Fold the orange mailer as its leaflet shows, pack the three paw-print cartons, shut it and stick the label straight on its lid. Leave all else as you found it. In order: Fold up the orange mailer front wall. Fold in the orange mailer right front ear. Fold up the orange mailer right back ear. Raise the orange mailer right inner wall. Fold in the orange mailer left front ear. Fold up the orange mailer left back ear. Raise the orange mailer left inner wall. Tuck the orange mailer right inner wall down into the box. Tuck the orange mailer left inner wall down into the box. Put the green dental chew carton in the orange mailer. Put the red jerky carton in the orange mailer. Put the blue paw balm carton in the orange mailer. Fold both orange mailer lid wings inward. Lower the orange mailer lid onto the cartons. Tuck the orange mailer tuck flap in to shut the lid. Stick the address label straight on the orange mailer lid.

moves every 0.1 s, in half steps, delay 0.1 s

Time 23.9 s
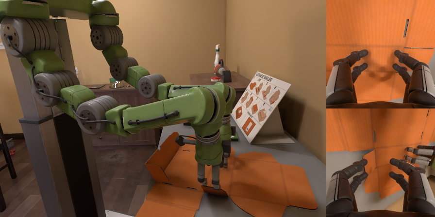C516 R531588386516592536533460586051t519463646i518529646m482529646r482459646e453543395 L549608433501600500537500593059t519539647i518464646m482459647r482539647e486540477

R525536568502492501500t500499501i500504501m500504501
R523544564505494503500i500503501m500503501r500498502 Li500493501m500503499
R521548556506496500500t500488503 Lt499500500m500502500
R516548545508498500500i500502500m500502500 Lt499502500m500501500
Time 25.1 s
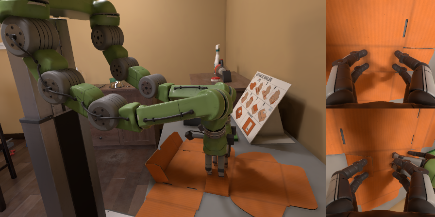C516 R538595406513591538529459587059t519463646i518538646m482537647r482460647e456544402 L549608434500600499537501593061t518539646i518462646m482463646r482538646e486540477

hold
Rr500501500
hold
Lm500496500
Rr500502500
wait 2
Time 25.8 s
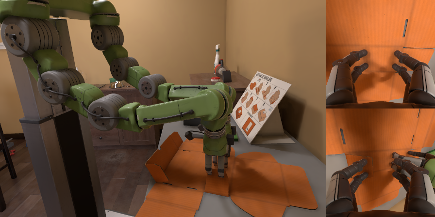C516 R538595406513591538529459587060t519462646i518538646m482538647r482460647e456544402 L549608433501600499537500593060t518538646i518462646m482461647r482538647e486540477

R485488459498502501500r500503500
R469476417495506503500 Lr500501501
R461478394495508503500
R461488393499508502500r500500501 L496524501m500500501
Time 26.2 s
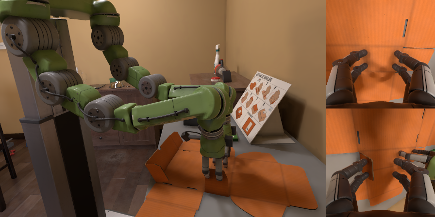C516 R533591392514592536532462587060t519462646i518538646m482538647r482463647e454544397 L549608433501600499537500593060t518538646i518462646m482460647r482538646e486540477

R454498397502504499500r500499500 L496504501
R445504403504502499500 L491484505i500495502m500501500
R434510418506500498500 L459480517m500501500r500501501
R425508435506500498500 L418482533i500501500
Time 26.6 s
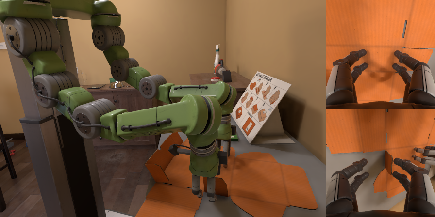C516 R524592374515592537534460585060t519462646i518538646m482538647r482462647e449544391 L549606434500600500537500593064t518538646i518458648m482461647r482539647e485541477

R405510455504500499500 L377492550i500503498r500499499
R390516468502500499500 L366496555i500504498m500501499
R391524482 L405506540
R407530492502500499500 L462516519m500501500
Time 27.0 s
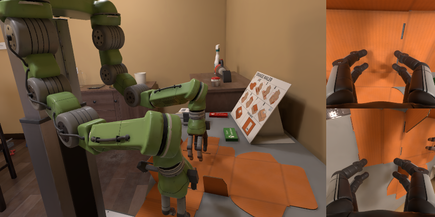C516 R504595364517590540533457584060t519462646i518538646m482538647r482462647e437549388 L525604443502600499537500593061t518538646i518462647m482462647r482538647e465552488

R439542504504498501500 L495532503
R468546511508498500500 L502542499
R487530512 L500530500
Li500499501
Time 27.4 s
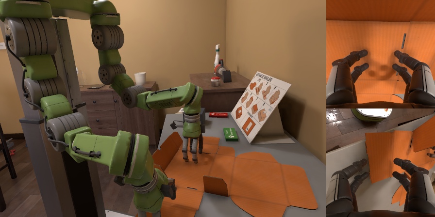C516 R492603365518588544532453582060t519462646i518538646m482538647r482462647e427554392 L523608443501600499537500593059t518538646i518463646m482463646r482538646e462554490

R501502504 Lm500499501
Lt500500501m500498501
hold
Li500498502r500500502
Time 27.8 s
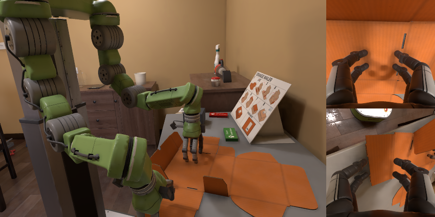C516 R492603365517588544532453582060t519462646i518538646m482538647r482462647e427554392 L523608443501600499537500593059t518538646i518463646m482463646r482538646e462554490

Lt500500501
hold
Lm500497501
Li500497502r500500501
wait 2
R505508505
R506516509 Lm500496501
R508514512 Li500496502
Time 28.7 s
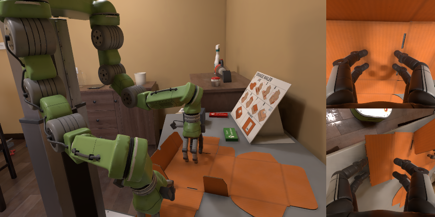C516 R492604366517588544532453582060t519463646i518538646m482538647r482462647e427555393 L523608443501600499537500593059t518538647i518463646m482463647r482538647e462553490

R509506516
R507506517t499499501
R506506515 Lt500500499
R506506513t499499501
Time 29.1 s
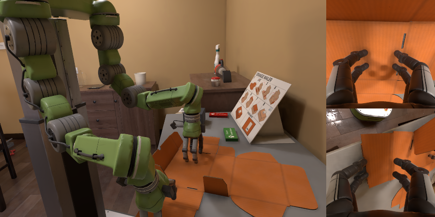C516 R493604368517589542532454583060t518462646i518538646m482538647r482460646e427555394 L523608443501600499537500593059t518538647i518463647m482463647r482538647e463553490

Rr500503500 Li500495501m500495500
R505498509
R505490509r500505500 L495528505
R505480509t500501500
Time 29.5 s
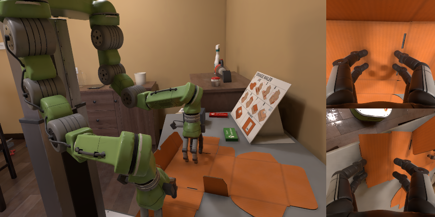C516 R493603369517589543533454583062t518460647i518538646m482538647r482458646e427555394 L523608443501600499537500593059t518538646i518463646m482462646r482538646e462554490

R505472511r500508500 Li500495502
R507466517r500509500
R510464522t501504499r500511500 Li500494502
R512464530t501505499r500512500 Lt500500501
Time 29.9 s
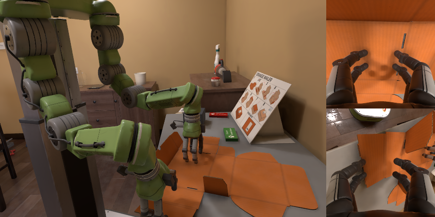C516 R494597370517589542533454583063t518459647i518538646m482538647r482456647e427554394 L523608443501600499537500593059t518538646i518463646m482461646r482538646e462554490

R514466536t501506499r500514499 Lr500500502
R517472539r500515499
R514476538t500501500r500519499 Li500493502m500498501
R507478519t499498501r500521499
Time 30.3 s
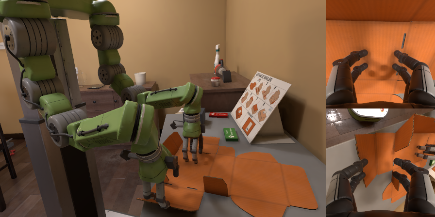C516 R496590375518589541533455583058t519464646i518538646m482538647r482453647e428552396 L523608443501600500537500593059t518538647i518463646m482460647r482538647e462554490

R498486494r500521498
R488510462r500509499 Li500493502m500499500
R480534441r500494501 Lm500501500
R483558451r500490501 Lt500501499r500502501
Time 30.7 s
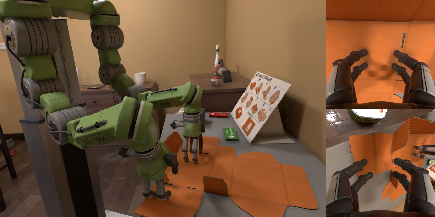C516 R494590370517588544532453582060t518462647i518538646m482538647r482471646e428551393 L523608444501600499537500593060t518537647i518462647m482459647r482537647e462554490

R491564473r500491501 Lt500502499m500502500
R497560490 Lt500501500m500502500r500502501
R502548499 Lm500502500
R512520530494502502500
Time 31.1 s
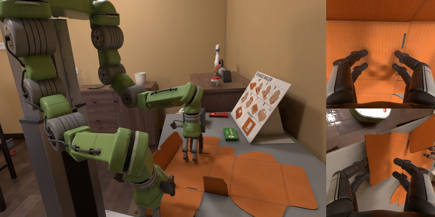C516 R492602366517588544532453582060t518462647i518538646m482538647r482463647e428555392 L523608443501600499537501593060t518539647i518463647m482460647r482538646e462554490

R524488558492500502500 Lt500499500i500492502m500503500
R524444560494500502500
R521412548
R522408550t501501499
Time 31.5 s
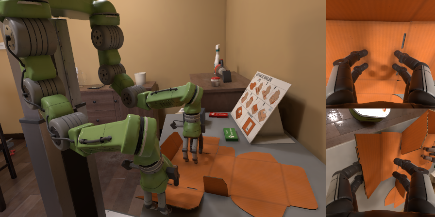C516 R496595376517590540533456584061t518461647i518538646m482538647r482462647e427555397 L523608443501600499537501593059t518538647i518463647m482461647r482538646e462553490

R527420561e510462516 Le495510503
R533438576e510468522 Li500491502m500502500e495512503
R536454588504500501500
R540474595510500497500
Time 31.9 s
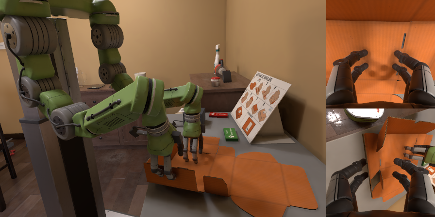C516 R501580389517590540533456584061t519461646i518538646m482538647r482461647e429549401 L523608443501600499537501593059t518538647i518463647m482462647r482538646e463554490

R540492595513498494500 Lm500502499
R539514591517498493500t499501500
R535526584519500493500r500501500 Lm500501500r500502502
R523522554515500496500 Li500491501m500499500
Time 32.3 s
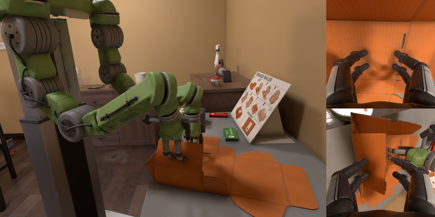C516 R509579409519586548531448580060t519462646i518538646m482538647r482462646e431553405 L523608443501600499537501593060t518538647i518462647m482464646r482538646e463554490

R510512522508500498500
R503506505 Li500491501m500499500
Rr500502500 Lr500503501
hold
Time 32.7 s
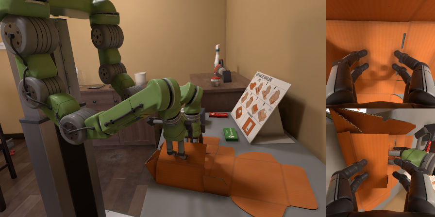C516 R511581414520583552530444577060t518462646i518538646m482538647r482462646e431556407 L523608443501600499537500593060t518538647i518462646m482463646r482537646e462554490

Rt500499500 Li500491502
Lr500504502
Lm500499501
R498500494500500500500r500501501
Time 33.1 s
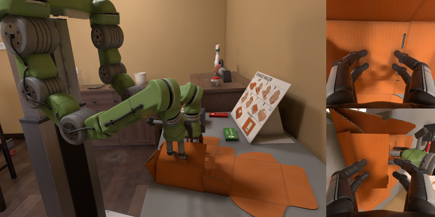C516 R511581414521583552530444577060t518462646i518538646m482538647r482462646e431556407 L523608443501600499537500593060t518538647i518462646m482463646r482537646e463554490

R484486457493500504500
R473476414483500507500 Lm500498500
R487492383481500507500 Lr500505502
R514514374482500509500
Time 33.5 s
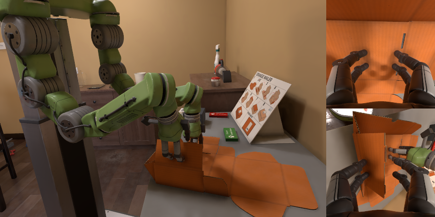C516 R507578399518588544532452582060t518462646i518538646m482538647r482463647e432551403 L523608444501600499537500593060t518538647i518462646m482462647r482537646e462554490

R559520397480500510500r500499500
R597514428476500511500 Lm500501500
R617506456472500510500 Lm500501500
R612502478469500508500 L495524505i500490502r500505501
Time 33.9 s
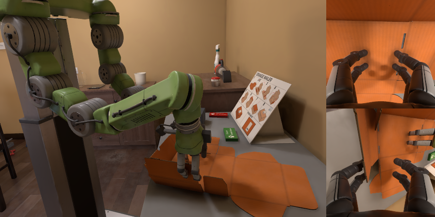C516 R523582382511594531534467588061t518462646i518538646m482538647r482462647e450542395 L523608443501600499537500593059t518538647i518462646m482461647r482538647e462554490

R584504519471502508500 L496506507
R551508557475502507500 L497482511
R531510579478500504500 L500450515
R520510584482500503500 L501422518499502498500i500502499r500499499
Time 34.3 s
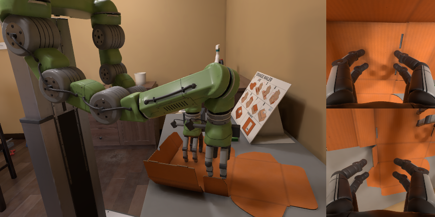C516 R536584388505599516536484592061t518462646i518538646m482538647r482462647e459537399 L524606445500600500537500593067t518538647i518454648m482462647r482542648e462554490

R501512572486500504500 L496422530501524496500i500507498r500497499
R483516559486500504500 L492434541500552494500i500508498r500496499
R464522551488500503500 L488448555500580492500i500505499
R451526548490500503500 L481458567501600487500
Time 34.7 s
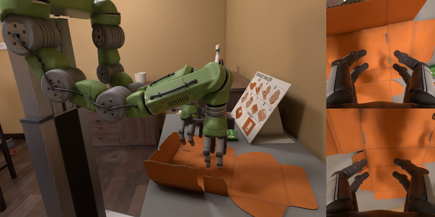C516 R534588403502600504536495593061t518462646i518538646m482538647r482462647e458541410 L523590453504600498565498576061t518538647i518461646m482462647r482539647e459551495

R444528544493500504500 L471476578504604484500
R444530538495500503500 L463490587507602480500e429530552
R450540528 L452502598510604477500e405534563
R456550520e479524506 L445504602512602474500e396540559
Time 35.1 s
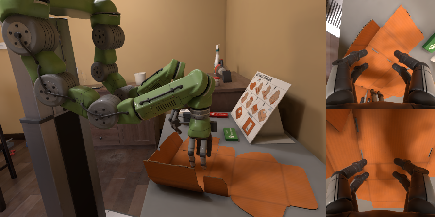C516 R524593410500600500537500593061t518462646i518538646m482538647r482462647e450547414 L518586468514599495597487521060t518538647i518462646m482462647r482538647e449556503

R464556514 L451506586510584477500
R475556509 L465510561507560481500
R486552504 L486526531506532490500
R496544501 L504542507503512497500
